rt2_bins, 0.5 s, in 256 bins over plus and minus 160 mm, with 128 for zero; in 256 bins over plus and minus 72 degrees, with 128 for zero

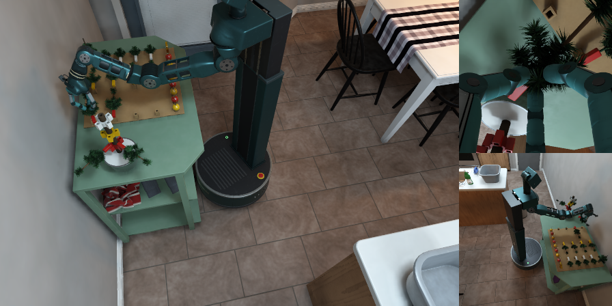R 643 -279 988, 7 13 -99, -100 7 -6, 18, tips 0 -16 152, 16 9 152, -16 9 152. Base. Camera 684 814 2048, -33 -42 -85, -81 59 2

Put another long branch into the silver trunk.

0 138 212 165 129 125 162 249 128 128 128 128 128 128 128 128 128 128 128 128
